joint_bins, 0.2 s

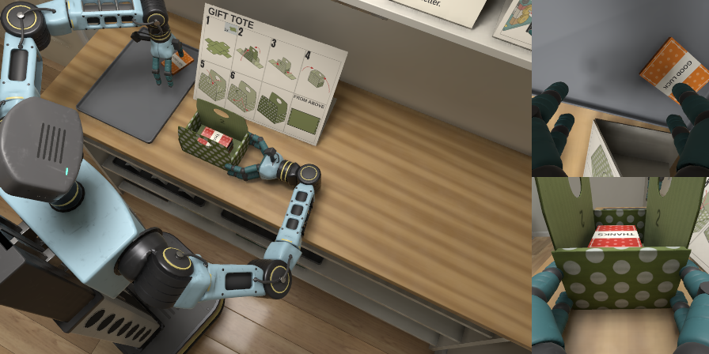R joints 36 32 -42 73 126 -82 -2, 463 -58 833, -25 95 -17, 97 26 0, 103, tips 19 -58 132, 19 61 131, -19 60 132, -19 -58 132. L joints 113 50 -120 88 -74 79 63, 524 291 882, -1 0 -100, 86 51 -1, 100, tips 18 58 131, 19 -58 131, -19 -58 131, -19 59 131. Torso joints 603. Base. Camera 69 -490 1929, 32 27 -91, 66 -75 1

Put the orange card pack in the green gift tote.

128 128 128 128 128 128 128 201 128 128 128 128 128 128 128 128 128 128 128 128 115 117 135 94 130 131 57 229 128 128 128 128 128 128 128 128 128 128 128 128 128 128 128 128
